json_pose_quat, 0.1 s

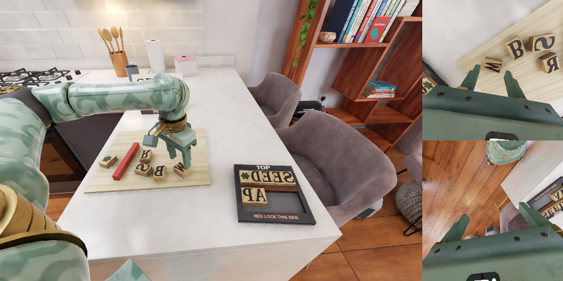R 341 -231 254, 0 0 -100, 0 100 0, 110. L 397 324 68, 0 0 -100, 11 99 0, 54. Base. Head 34 39. Camera 153 48 433, 64 43 -63, 56 -83 0
{"right": {"position": [0.341, -0.231, 0.254], "rotation": [0.000, 0.000, -1.000, 0.000], "gripper": 0.110}, "left": {"position": [0.397, 0.324, 0.068], "rotation": [0.002, -0.055, -0.998, 0.002], "gripper": 0.054}, "base": [0.000, 0.000, 0.000], "head": [0.589, 0.686]}

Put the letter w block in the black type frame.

{"left": {"position": [0.397, 0.324, 0.053]}}
